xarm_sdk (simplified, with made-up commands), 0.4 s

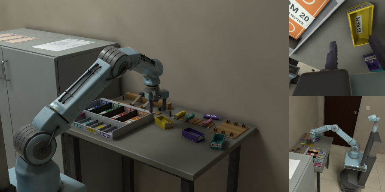R 701 4 86, 0 0 -100, 88 -48 0, 56. Base. Camera -616 -1030 724, 73 60 -32, 63 -78 -1
arm.set_servo_cartesian([701.1, 4.2, 86.2, -179.8, -0.2, 61.2])
arm.set_gripper_position(661)
base.move(0.0, 0.0, 0.0)

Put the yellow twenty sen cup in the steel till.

arm.set_servo_cartesian([716.7, -28.9, 72.9, -180.1, 0.2, 66.5])
